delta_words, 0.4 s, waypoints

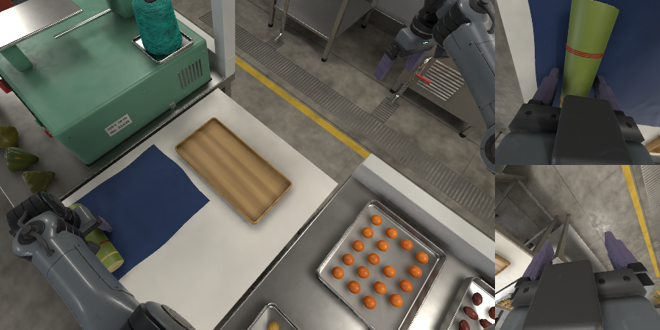R 441 522 569, 0 100 0, 93 0 36, 94. L -368 694 128, 0 100 0, 70 0 71, 65. Base. Camera 714, 4 90 44, 100 -4 0

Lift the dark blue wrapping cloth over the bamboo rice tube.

R right 0 L up 11 tipaway 0 open 1 B500501500
